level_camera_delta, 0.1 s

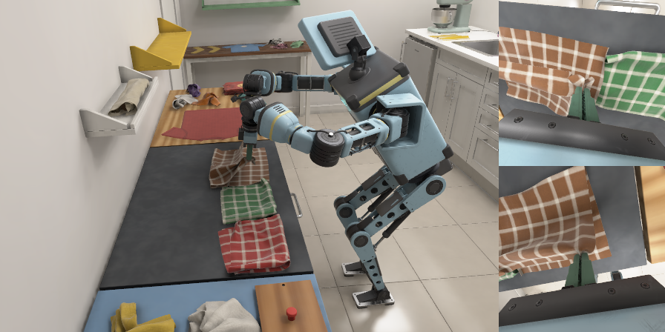R -18 687 1644, -8 98 -16, 5 16 99, 2. L -29 686 1393, -10 98 15, -5 15 -99, 2. Base. Camera 1600, -2 46 89, 100 4 0

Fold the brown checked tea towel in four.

R515514499502499496498 L515515499499501497498
